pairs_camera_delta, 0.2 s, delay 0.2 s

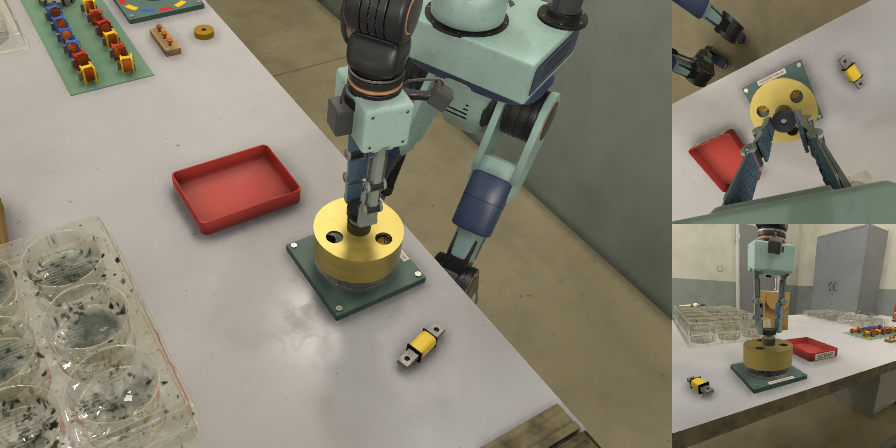R 34 -32 910, -6 70 71, 35 68 -64, 36. Base. Camera 755, 5 -70 -71

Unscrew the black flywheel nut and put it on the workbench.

position x=+1 y=-1 z=+1 rotation rx=+2.9 ry=-37.7 rz=-38.7 grip=-11 | base forward=+0 left=+0 turn_left=+0.0
